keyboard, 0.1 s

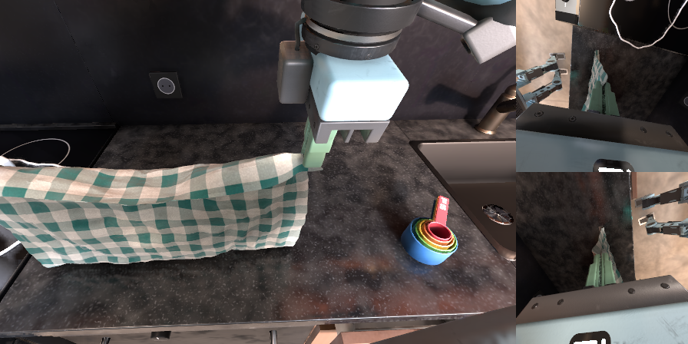R 60 167 204, -1 99 16, 4 16 -99, 2. L -374 168 191, -1 99 16, -3 -16 99, 2. Base. Head -12 44. Camera 1380, 0 69 72, 100 0 0

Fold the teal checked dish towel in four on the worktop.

R> d1 r8 s1 L> a1 r8 s2
